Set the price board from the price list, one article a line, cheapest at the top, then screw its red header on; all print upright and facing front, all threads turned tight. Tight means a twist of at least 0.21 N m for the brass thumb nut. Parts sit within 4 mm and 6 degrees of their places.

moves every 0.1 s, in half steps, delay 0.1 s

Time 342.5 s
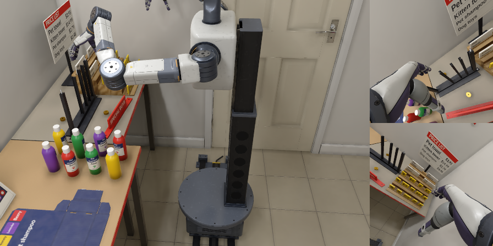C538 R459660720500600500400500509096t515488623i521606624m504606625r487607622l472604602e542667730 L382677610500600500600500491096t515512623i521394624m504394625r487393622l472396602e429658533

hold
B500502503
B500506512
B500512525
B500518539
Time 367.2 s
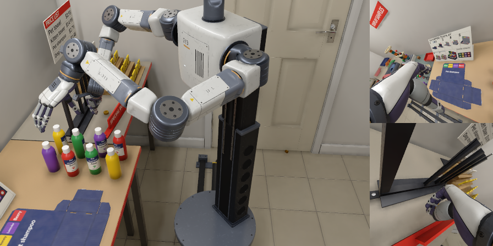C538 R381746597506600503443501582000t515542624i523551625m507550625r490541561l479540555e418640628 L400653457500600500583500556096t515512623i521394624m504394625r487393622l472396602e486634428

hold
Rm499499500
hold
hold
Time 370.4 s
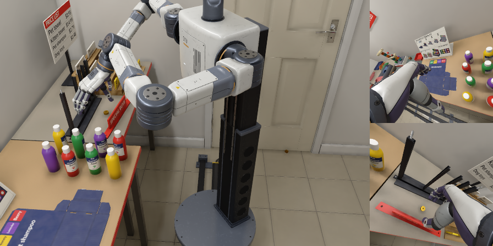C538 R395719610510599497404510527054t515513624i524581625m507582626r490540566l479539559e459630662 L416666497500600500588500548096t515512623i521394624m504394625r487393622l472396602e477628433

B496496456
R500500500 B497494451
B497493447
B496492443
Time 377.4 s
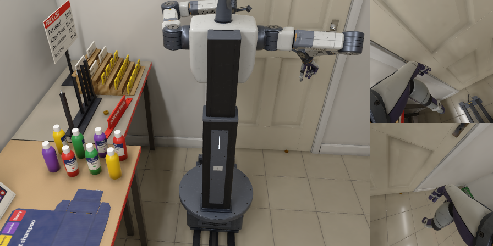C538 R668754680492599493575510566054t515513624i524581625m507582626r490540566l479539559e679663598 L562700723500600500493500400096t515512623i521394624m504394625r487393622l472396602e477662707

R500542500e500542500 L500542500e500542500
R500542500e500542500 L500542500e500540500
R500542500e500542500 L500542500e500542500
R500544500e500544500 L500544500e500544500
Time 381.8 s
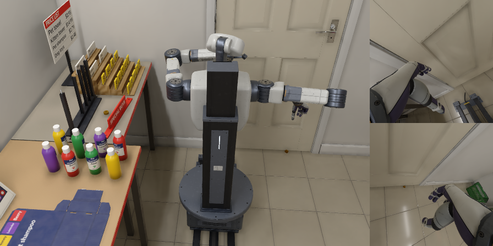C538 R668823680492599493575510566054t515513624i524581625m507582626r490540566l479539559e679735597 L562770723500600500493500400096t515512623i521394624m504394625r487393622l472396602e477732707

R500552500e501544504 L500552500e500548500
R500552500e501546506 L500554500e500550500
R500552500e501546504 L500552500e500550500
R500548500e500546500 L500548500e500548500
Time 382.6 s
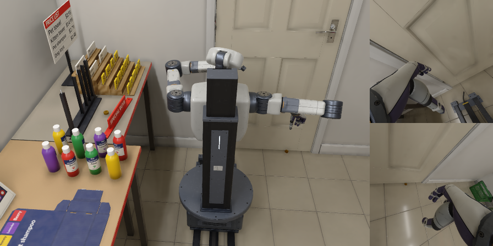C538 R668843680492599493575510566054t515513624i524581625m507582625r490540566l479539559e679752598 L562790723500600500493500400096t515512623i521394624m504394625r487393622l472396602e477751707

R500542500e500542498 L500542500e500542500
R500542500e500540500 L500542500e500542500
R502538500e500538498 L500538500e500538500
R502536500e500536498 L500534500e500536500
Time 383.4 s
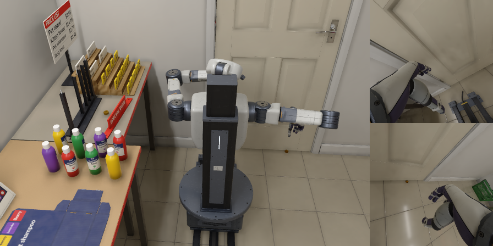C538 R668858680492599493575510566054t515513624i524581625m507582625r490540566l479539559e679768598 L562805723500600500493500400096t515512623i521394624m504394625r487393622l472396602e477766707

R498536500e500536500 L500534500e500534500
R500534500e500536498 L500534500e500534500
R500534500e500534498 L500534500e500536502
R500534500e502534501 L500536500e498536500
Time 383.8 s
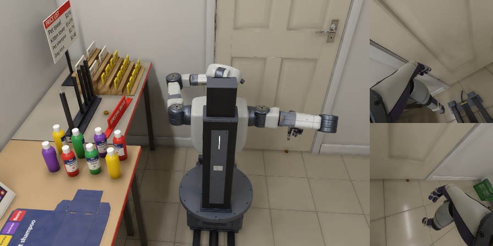C538 R668865681492599493575510566054t515513624i524581625m507582625r490540566l479539559e679775598 L562812723500600500493500400096t515512623i521394624m504394625r487393622l472396602e477773707

R500538500e500538500 L500540500e500538500
R500542500e500542500 L500542500e500540500
R500544500e500544498 L500542500e500542500
R500542500e500542500 L500542500e500542500
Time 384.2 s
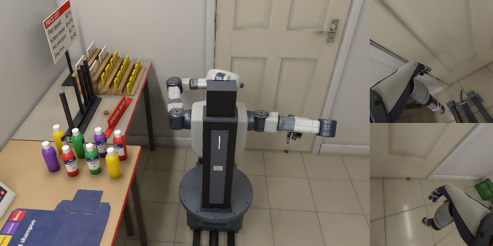C538 R668872680492599493575510566054t515513624i524581625m507582626r490540566l479539559e679782598 L562819723500600500493500400096t515512623i521394624m504394625r487393622l472396602e477781707

R500542500e500540500 L500542500e500542500
R500538500e500538500 L500540500e500540500
R500534500e500538498 L500534500e500536500
R500536500e500538498 L500536500e500536500
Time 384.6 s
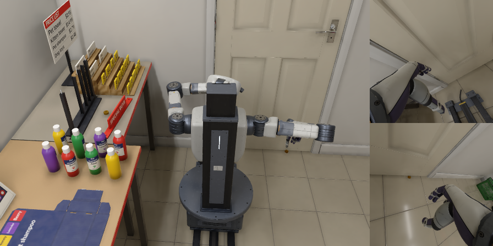C538 R668881680492599493575510566054t515513624i524581625m507582626r490540566l479539559e679790598 L562827723500600500493500400096t515512623i521394624m504394625r487393622l472396602e477789707

R500540500e500538500 L500538500e500538500
R500538500e500536500 L500538500e500538500
R500536500e500534500 L500536500e500536500
R500534500e502534501 L500534500e500534502
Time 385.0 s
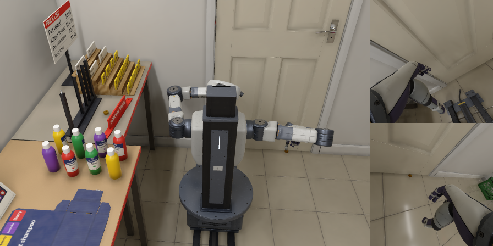C538 R668888681492599493575510566054t515513624i524581625m507582626r490540566l479539559e679798598 L562835723500600500493500400096t515512623i521394624m504394625r487393622l472396602e477796707

R500538500e500538500 L500538500e500538500
R500542500e500542498 L500542500e500540500
R500542500e500542498 L500542500e500542500
R500538500e500538498 L500538500e500538500
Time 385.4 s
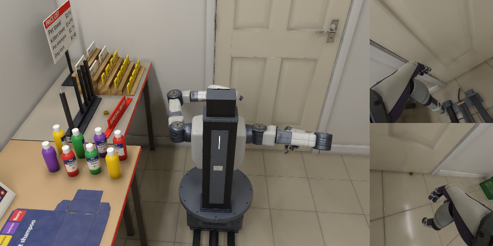C538 R668896680492599493575510566054t515513624i524581625m507582625r490540566l479539559e679805598 L562842723500600500493500400096t515512623i521394624m504394625r487393622l472396602e477804707

R500534500e500534500 L500534500e500536500
R500530500e500532500 L500530500e500532500
R500532500e500532500 L500532500e500532500
R500532500e500532500 L500534500e500532500
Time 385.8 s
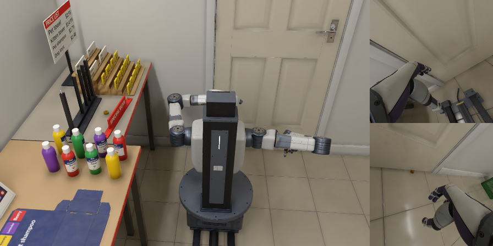C538 R668903680492599493575510566054t515513624i524581625m507582626r490540566l479539559e679812598 L562849723500600500493500400096t515512623i521394624m504394625r487393622l472396602e477811707

R500534500e500532500 L500532500e500532500
R500532500e500532500 L500532500e500532500
R500530500e500532500 L500530500e500532500
R500532500e500532500 L500534500e500532500
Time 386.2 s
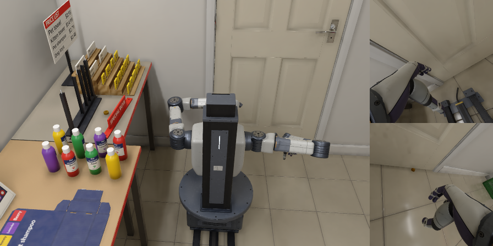C538 R668909680492599493575510566054t515513624i524581625m507582625r490540566l479539559e679819598 L562856723500600500493500400096t515512623i521394624m504394625r487393622l472396602e477817707

R500532500e500532500 L500532500e500532500
R500528500e500532498 L500528500e500530500
R500520500e498532492 L500520500e500524500
R500512500e500524494 L500512500e502516500
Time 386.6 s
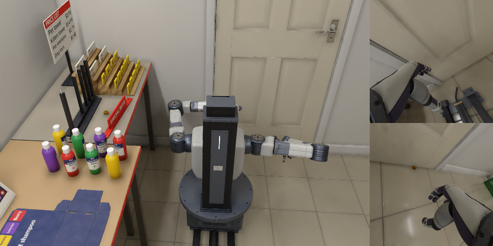C538 R668915680492599493575510566054t515513624i524581625m507582626r490540566l479539559e679825598 L562862723500600500493500400096t515512623i521394624m504394625r487393622l472396602e477824707

R500506500
hold
hold
hold
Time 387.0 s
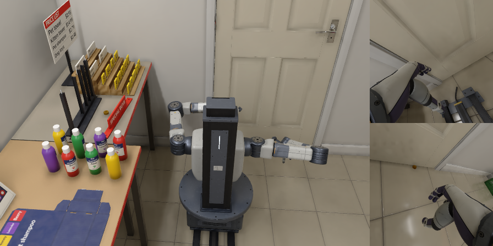C538 R668916680492599493575510566054t515513624i524581625m507582625r490540566l479539559e679828597 L562863723500600500493500400096t515512623i521394624m504394625r487393622l472396602e478825707

hold
Ri499501500
Ri497509500
Ri497511499
Ri499511499
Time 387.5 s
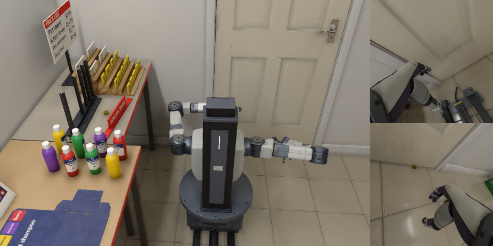C538 R668917680492599493575510566056t515513624i522586626m507582625r490540566l479539559e679828597 L562863723500600500493500400096t515512623i521394624m504394625r487393622l472396602e477825707

Ri500511499
Ri501511498
Ri501511498
Ri501511497
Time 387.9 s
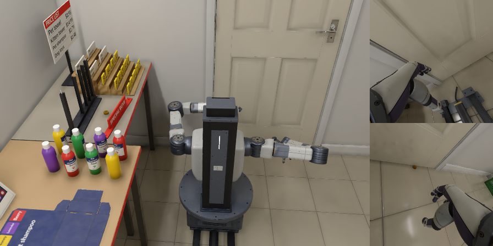C538 R668917680492599493575510566064t515513624i522601624m507582626r490540566l479539559e679828597 L562863723500600500493500400096t515512623i521394624m504394625r487393622l472396602e477826707

Ri501511496
Ri501510496
Ri500509496
Ri500506497
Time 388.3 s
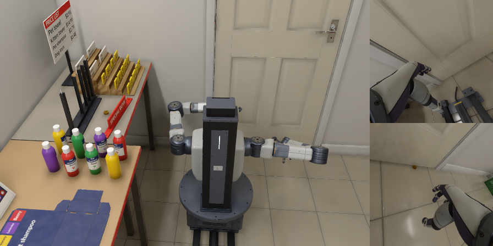C538 R668917680492599493575510566071t515513624i523615619m507582626r490540566l479539559e679828597 L562863723500600500493500400096t515512623i521394624m504394625r487393622l472396602e477826707

Ri500505498
hold
R503506512500498500500i500502499
R509518535500496500500i500504498
R515532560500492500500
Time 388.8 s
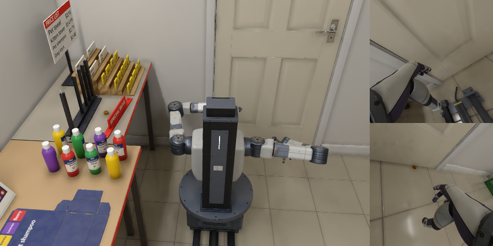C538 R668917681492599493574510566074t515513624i523621616m507582625r490540566l479539559e679828598 L562863723500600500493500400096t515512623i521394624m504394625r487393622l472396602e477826707

R520540580500490500500
R521544592500488500500
R521546594500488500500
R521546594500488500500
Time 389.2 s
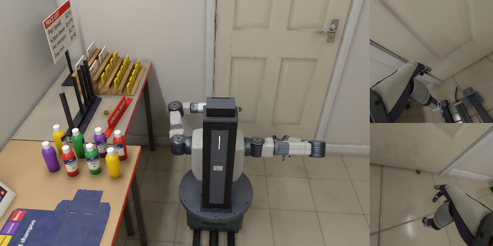C538 R672924696492599492570511571076t515513624i523625614m507582625r490540566l479539559e680830614 L562863723500600500493500400096t515512623i521394624m504394625r487393622l472396602e478825707

R524546595502490500500
R524546595502490500500
R523546593502488500500e475520597
R522546589500490500500e469522597
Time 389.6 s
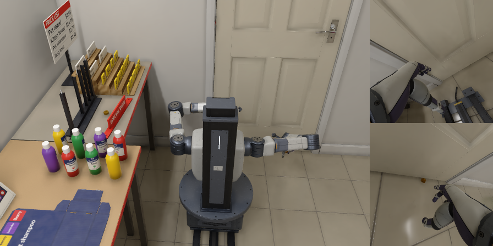C538 R676933714493599492564511576076t515513624i523625614m507582625r490540566l479539559e678834633 L562863723500600500493500400096t515512623i521394624m504394625r487393622l472396602e478825707

R522544579501492498500e466526587
R520542565
R520538547
R514528532500500500500
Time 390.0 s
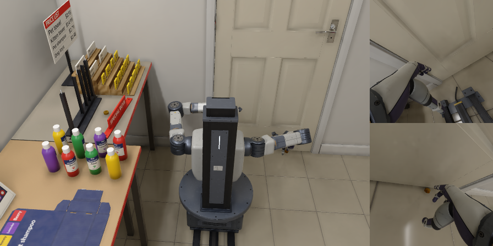C538 R681943730494599492560511580076t515513624i523625614m507582625r490540566l479539559e672839651 L562863723500600500493500400096t515512623i521394624m504394625r487393622l472396602e478826707

hold
hold
Ri501503498
Ri501504497
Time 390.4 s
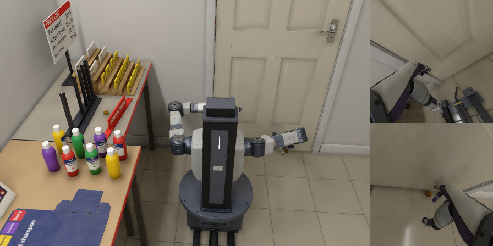C538 R682946734493599491559511580075t515513624i523624615m507582625r490540566l479539559e669842655 L562863723500600500493500400096t515512623i521394624m504394625r487393622l472396602e478826707

R502502500
R504512499i502504497
R504526499
R502534500i502504497
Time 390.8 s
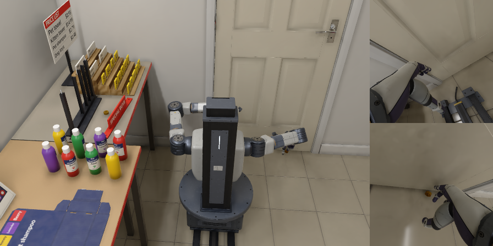C538 R683947734494599492560511580076t515513624i523625614m507582625r490540566l479539559e668843655 L562863723500600500493500400096t515512623i521394624m504394625r487393622l472396602e478826707

R500534500i502504497
R498526500
R500522500i501504497
R500514502500498500500
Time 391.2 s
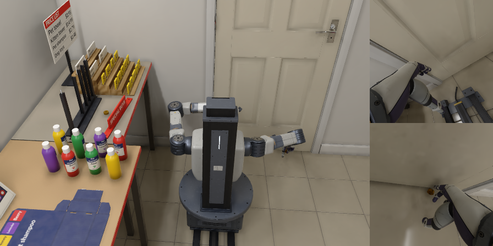C538 R683953734493599492560511579076t515513624i524625614m507582625r490540566l479539559e666847657 L562863723500600500493500400096t515512623i521394624m504394625r487393622l472396602e477826707

R500510502
R500504500i501504497
R498502499
R495500495i502504497
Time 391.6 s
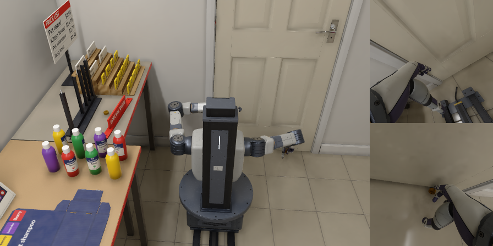C538 R683955734494599492559510580076t515513624i523625614m507582625r490540566l479539559e665848658 L562863723500600500493500400096t515512623i521394624m504394625r487393622l472396602e477826707

R494498491
R491498488i503504497
R490498486i500502498
R488500484i499500500
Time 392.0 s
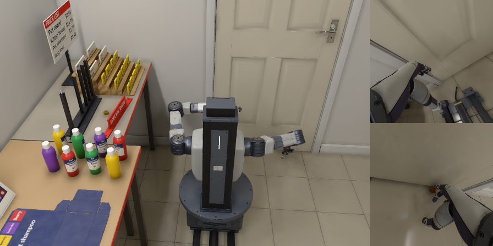C538 R682955733494599492559510580077t515513624i525628612m507582625r490540566l479539559e666848657 L562863723500600500493500400096t515512623i521394624m504394625r487393622l472396602e477826707

R490500484i498499501
R490502484i498501499
R491498488i499499500e505492495
R493498489i500498501
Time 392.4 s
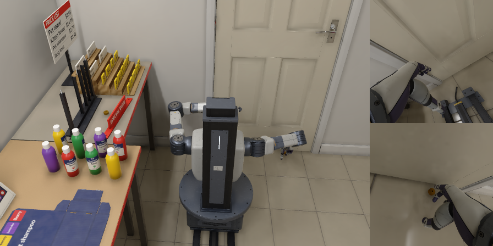C538 R680955730494599492559510580077t515513624i523627613m507582625r490540566l479539559e668847654 L562863723500600500493500400096t515512623i521394624m504394625r487393622l472396602e477826707

R494498493
R497500495
hold
hold
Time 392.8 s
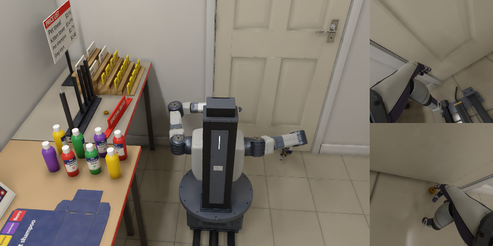C538 R678955728494599492559510580076t515513624i523625614m507582625r490540566l479539559e669846653 L562863723500600500493500400096t515512623i521394624m504394625r487393622l472396602e477825707

hold
R507498511493500504500
R514496521485500508500
R517494529483500513500
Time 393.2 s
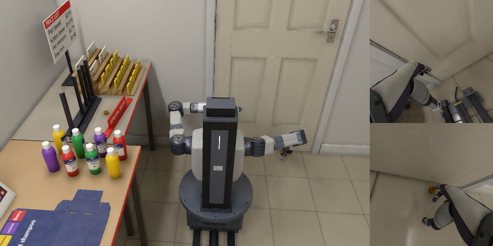C538 R679954729492599489559514580076t515513624i523625614m507582625r490540566l479539559e668846654 L562863723500600500493500400096t515512623i521394624m504394625r487393622l472396602e477825707

R517498525483500513500
R508508516488500509500
R502518508
R500520500
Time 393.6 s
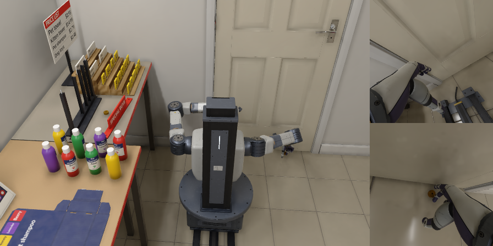C538 R681955733485597479558526578076t515513624i523625614m507582625r490540566l479539559e663848661 L562863723500600500493500400096t515512623i521394624m504394625r487393622l472396602e477825707

R500514500
R497510495
R493508489
R490502484
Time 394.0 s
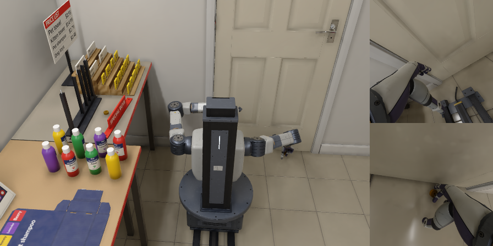C538 R681957732485597479558526578075t515513624i523625614m506581625r490540566l479539559e662851662 L562863723500600500493500400096t515512623i521394624m504394625r487393622l472396602e477825707

R487500481
R484500477i500499501
R483500473
R483500473500500502500
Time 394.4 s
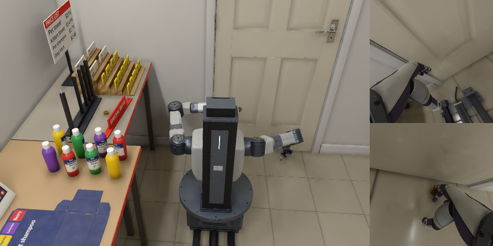C538 R678958728485597479558526578076t515513624i523625614m507581625r490540566l479539559e664848660 L562863723500600500493500400096t515512623i521394624m504394625r487393622l472396602e477825707

R483500475i501500500
R486500479
R490498484i500501500
R496486493
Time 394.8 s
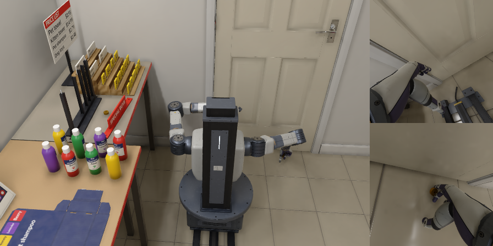C538 R675957724484597479557526578076t515513624i524625614m507581625r490540566l479539559e667846656 L562863723500600500493500400096t515512623i521394624m504394625r487393622l472396602e477825707

R502474501
R504462507i500501499
R503460505
R502472501
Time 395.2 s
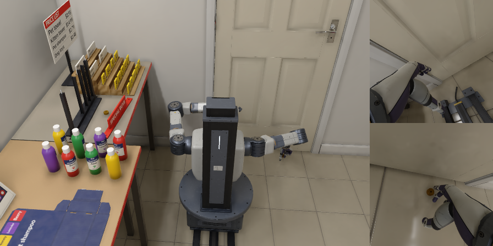C538 R676952724484597479557526578075t515513624i523624615m507581625r490540566l479539559e669843654 L562863723500600500493500400096t515512623i521394624m504394625r487393622l472396602e477825707

Ri500504498
hold
Ri500502499
Ri500499500
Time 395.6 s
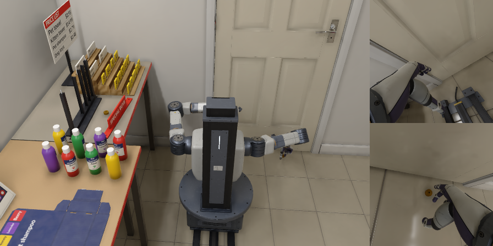C538 R676950724484597479557526578076t515513624i523626613m507581625r490540566l479539559e670841653 L562863723500600500493500400096t515512623i521394624m504394625r487393622l472396602e477825707

Ri499496503
Ri499490506
Ri499490505
Ri500490505
Ri500490504
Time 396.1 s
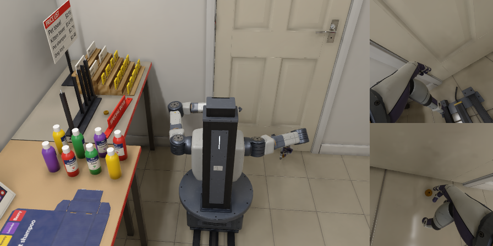C538 R676950724484597479557526578072t515513624i522617619m507581625r490540566l479539559e670841653 L562863723500600500493500400096t515512623i521394624m504394625r487393622l472396602e477825707

Ri500489504
Ri499489504
Ri499489503
Ri499489502
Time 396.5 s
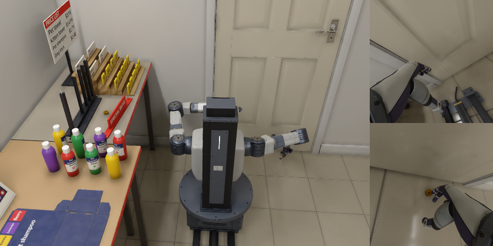C538 R676950724484597479557526578065t515513624i522604624m507581625r490540566l479539559e670841653 L562863723500600500493500400096t515512623i521394624m504394625r487393622l472396602e477825707

Ri500490502
Ri500491501
Ri500493500
hold
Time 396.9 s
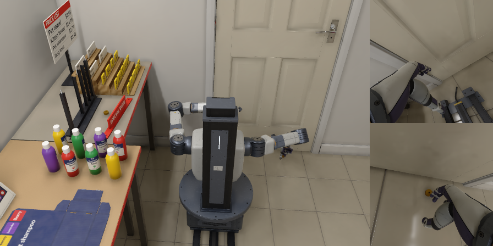C538 R676950724484597479557526578058t515513624i522591627m507581625r490540566l479539559e670841653 L562863723500600500493500400096t515512623i521394624m504394625r487393622l472396602e477825707

R500500502501500498500i502502499
R503502512505500495500i502504499
R508504523510500491500t500506500i502500500m500496500r500500499
R511508528514500490500t500499500i501497500m499500500r499500500
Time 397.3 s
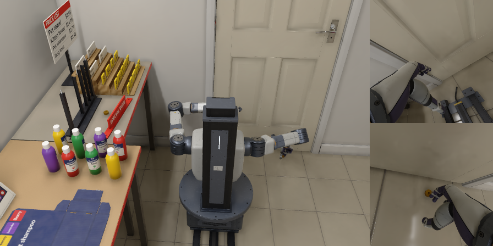C538 R676950725486597480558524578058t515513624i523589626m507581625r490540566l479539559e670842653 L562863723500600500493500400096t515512623i521394624m504394625r487393622l472396602e477825707

R512508530516500490500i500496500m500501500r500500501
R512508532517500487500i500496500r500500501
R513506534517500487500t500499500i500496500
R513508528516500488500i500496500
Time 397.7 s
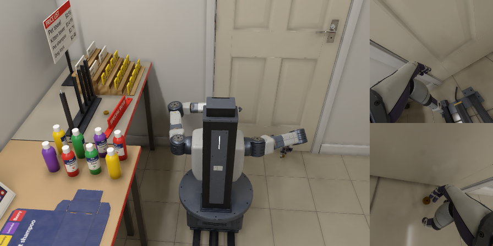C538 R679951731493599491559512580056t515512624i524586626m506581625r490540566l479539559e668844655 L562863723500600500493500400096t515512623i521394624m504394625r487393622l472396602e477825707

R511508526514500490500t500507500i500498500m500497500r500500499
R506506517509500494500t499500500i500498500m499500500r500501500
Rt500499500m500501500
hold
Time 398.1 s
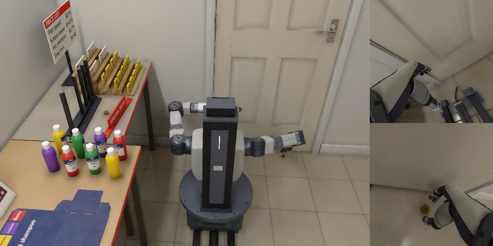C538 R681953737500600500559501580050t515516624i524582626m506580625r490540566l479539559e667848656 L562863723500600500493500400096t515512623i521394624m504394625r487393622l472396602e477825707

hold
Rt500499500
R502508500t500505500i500495500m500495500
R501524498
R501536498i500495500m500495500
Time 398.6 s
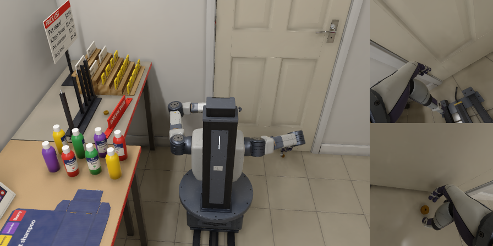C538 R681953737500600500559500580052t515514624i524580626m506581625r490541566l479539559e666848656 L562863723500600500493500400096t515512623i521394624m504394625r487393622l472396602e477825707

R500536498t500504500i500494500m500495500
R500526500502500500500t500504500i500494500m500495500
Rt500504500i500494500m500495500
Rt500504500i500494500m500495500
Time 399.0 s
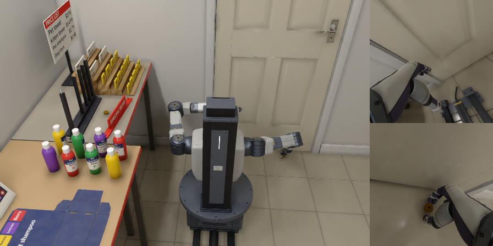C538 R681959736500600500559500580038t515520624i524572626m506573625r490541566l479539559e664853658 L562863723500600500493500400096t515512623i521394624m504394625r487393622l472396602e477825707

R502502500t500504500i500494500m500495500
Rt500505500i500494500m500495500
Rt500506500i500494500m500495500
Ri500493500m500495500
